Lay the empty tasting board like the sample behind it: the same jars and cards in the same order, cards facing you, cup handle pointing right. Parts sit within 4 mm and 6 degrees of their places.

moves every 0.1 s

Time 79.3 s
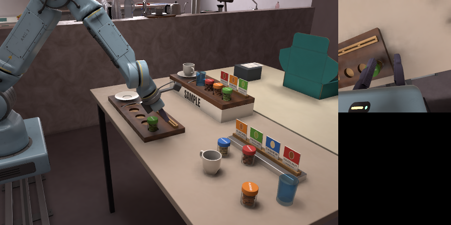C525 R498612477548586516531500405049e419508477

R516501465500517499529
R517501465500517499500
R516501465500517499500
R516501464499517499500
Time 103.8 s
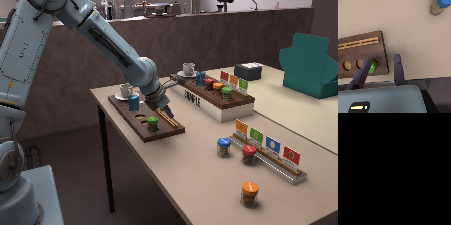C525 R502607474546585525548500412054e423508438

R526504452500508500500
R526504452500508501500
R526504453500507501500
R526504452500507500500
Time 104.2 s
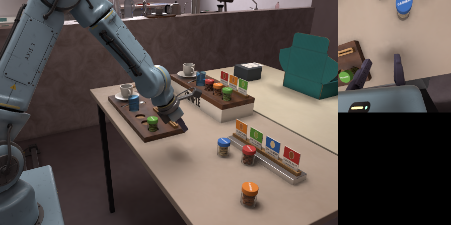C525 R513609453548586520538501408054e437505426

R526504451500508500500
R526504453500508501500
R526504453500507501500
R526504452500507500500
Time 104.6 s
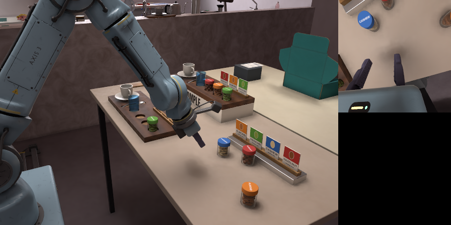C525 R525611432549586515527501404054e449505414

R526504451500508500500
R526504452500508500500
R526504453499507500500
R526503452499507500500e519509486
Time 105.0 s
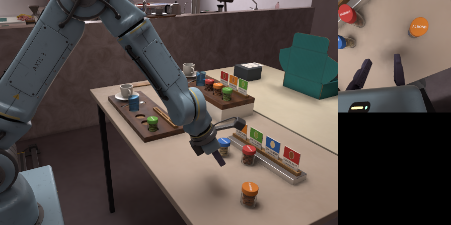C525 R536612411551586508516500401054e458507404

R525504455500507501500e519510486
R521503461500506500500e516509489
R516502472500504500500e512507493
R508501486500502500500e506504497
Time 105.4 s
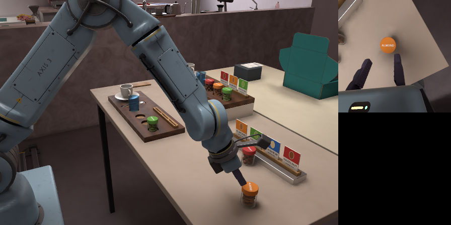C525 R545614394551586504508500400054e465511400

Re502502499
hold
hold
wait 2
R506509501
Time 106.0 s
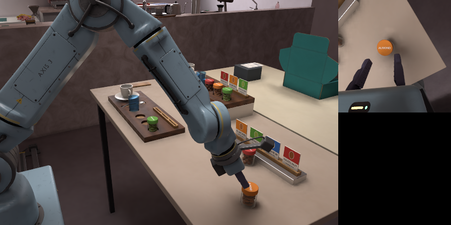C525 R546614393550586504507500400054e465511399

R512518501
R516524501500501500500
R515523501
R512521501
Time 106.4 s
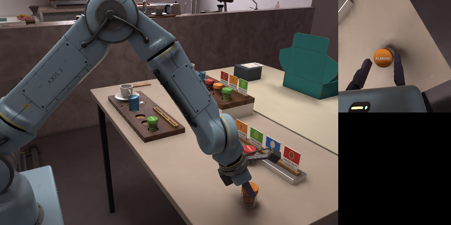C525 R552623394551586503506500400054e473518397

R510517500500500500482
R505509501
R502503503
hold
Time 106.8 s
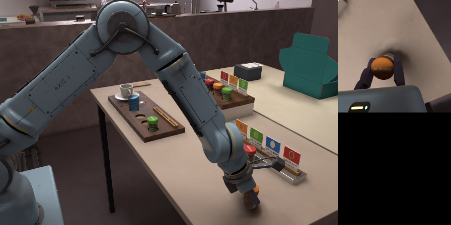C525 R555628394551586503506500400040e477521396

R500500501500500500492
hold
hold
R500500500500500500504
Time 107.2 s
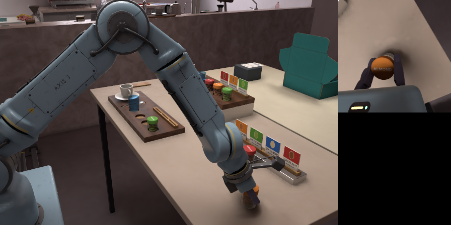C525 R555628394551586503506500400040e477521396

hold
hold
hold
hold
R496491506500499500500
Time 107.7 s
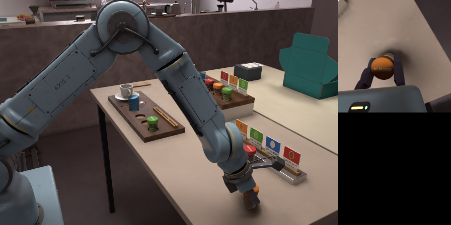C525 R554628394550586503506500400040e477521396

R491482514500497500500
R482482528500496500500
R475488538500494500500
R472491544500493500500
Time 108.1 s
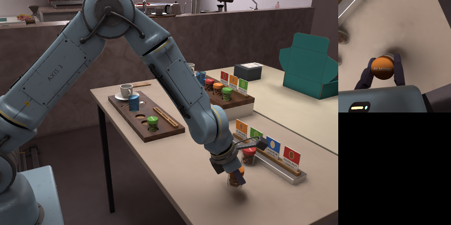C525 R546621408550586507514500401040e469515403

R471491544500493500500
R471491545500494500500
R471491545500494500500
R471491545500493500500
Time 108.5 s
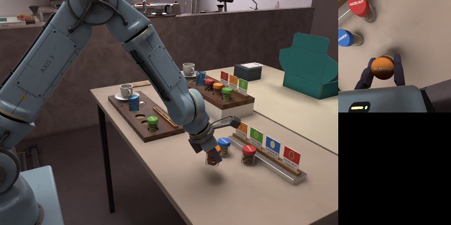C525 R533617427549586512523500403040e459510411

R472491545500493500500
R472491544500493500500
R471491544500493500500
R471491544500493500500
